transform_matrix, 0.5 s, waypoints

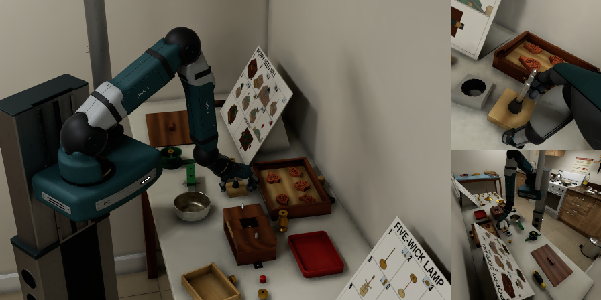R 142 502 26, -27 21 -94, 60 80 0, 71, tips 15 4 124, 21 90 126, 4 90 125. Base. Camera 1286 -911 1245, -55 66 -51, 77 64 -1
matrix: -0.748 0.604 -0.274 0.142 0.567 0.797 0.208 0.502 0.344 0.001 -0.939 0.026; gripper: 0.071; thumb: 0.015 0.004 0.124; index: 0.021 0.090 0.126; middle: 0.004 0.090 0.125
base: 0.000 0.000 0.000

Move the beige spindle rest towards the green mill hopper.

matrix: -0.748 0.604 -0.274 0.140 0.567 0.797 0.207 0.503 0.344 0.000 -0.939 0.019; gripper: 0.068; thumb: 0.015 0.007 0.124; index: 0.021 0.087 0.126; middle: 0.004 0.087 0.125
